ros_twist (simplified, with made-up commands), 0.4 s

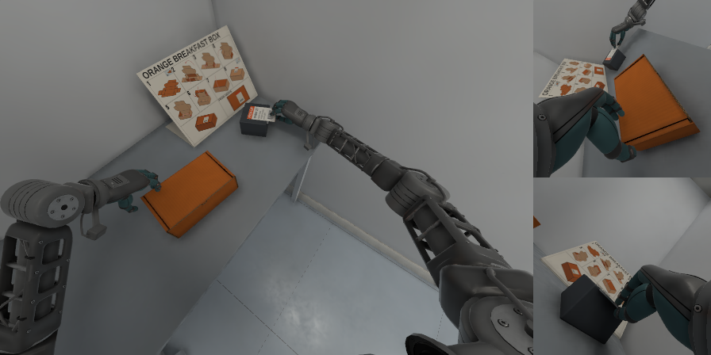R 765 -311 879, 77 35 -54, 38 43 82, 4, tips 15 36 125, 21 56 127, 4 55 126, -12 54 121. L 562 197 935, 15 15 -98, -57 82 4, 60, tips 15 -9 124, 21 -84 125, 4 -85 125, -12 -85 122. Base. Camera 220 -27 1435, 45 -20 -87, -41 -91 0

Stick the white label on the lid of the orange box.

right_twist: {linear: {x: 0.000, y: 0.000, z: 0.000}, angular: {x: 0.00, y: 0.00, z: 0.00}}
right_gripper: {position: 0.000}
right_thumb: {thumb_x: 0.005, thumb_y: 0.037, thumb_z: -0.015}
right_index: {index_x: -0.002, index_y: -0.027, index_z: -0.010}
right_middle: {middle_x: 0.002, middle_y: -0.007, middle_z: -0.006}
right_ring: {ring_x: 0.000, ring_y: -0.009, ring_z: 0.001}
left_twist: {linear: {x: 0.000, y: 0.000, z: 0.000}, angular: {x: 0.00, y: 0.00, z: 0.00}}
left_gripper: {position: 0.060}
left_thumb: {thumb_x: 0.000, thumb_y: 0.000, thumb_z: 0.000}
left_index: {index_x: 0.000, index_y: 0.000, index_z: 0.000}
left_middle: {middle_x: 0.000, middle_y: 0.000, middle_z: 0.000}
left_ring: {ring_x: 0.000, ring_y: 0.000, ring_z: 0.000}
cmd_vel: {linear: {x: 0.000, y: 0.000}, angular: {z: 0.000}}
